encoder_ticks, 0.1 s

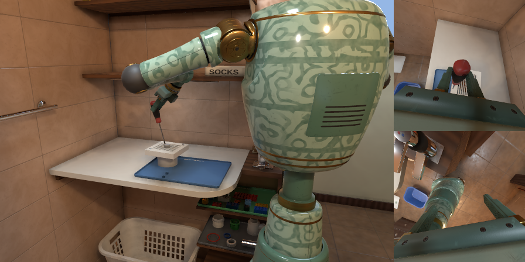R joints 54 49 -89 139 89 -110 113, 239 -169 201, 0 0 -100, 21 -98 0, 110. L joints 29 67 -38 122 65 -116 -47, 432 449 300, 43 50 -75, 79 -61 5, 33. Torso joints 501. Base. Camera -779 511 514, 95 -19 -26, -20 -98 0
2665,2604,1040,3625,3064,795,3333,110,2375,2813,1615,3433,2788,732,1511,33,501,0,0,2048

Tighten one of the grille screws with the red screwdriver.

2664,2605,1040,3625,3064,796,3333,110,2406,2748,1571,3329,2609,764,1451,0,501,0,0,2048
